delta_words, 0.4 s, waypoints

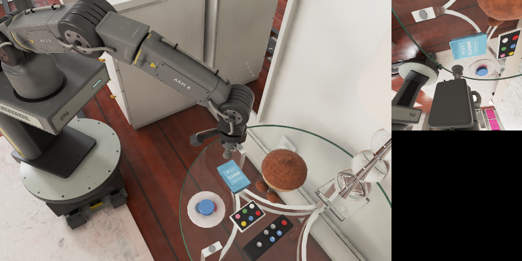R 92 656 435, 0 100 0, 51 0 -86, 40. Base. Camera 741, 1 78 62, 100 -1 0

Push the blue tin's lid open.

R right 7 down 45 near 2 cw 1 B500500500
